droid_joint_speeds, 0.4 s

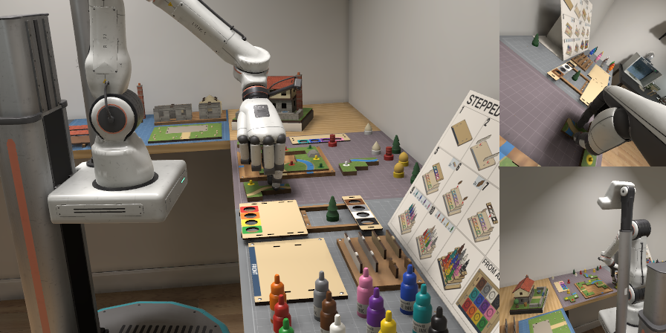R joints -6 -3 136 -65 62 99, 454 -89 31, 0 0 -100, 22 -98 0, 0, tips 20 50 177, 25 82 179, 8 62 99, -14 57 89, -30 57 80. Torso joints 398. Base. Camera 542 -1332 464, -11 95 -30, 99 10 -5

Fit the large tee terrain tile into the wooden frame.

[0.00, -0.06, -0.03, 0.03, 0.08, -0.11, 1.00, 0.000, 0.000, 0.000, -0.004, 0.001, 0.001, 0.004, 0.000, -0.011, 0.000, 0.002, -0.011, -0.002, 0.000, -0.006, 0.000, 0.000, 0.000, 0.000]
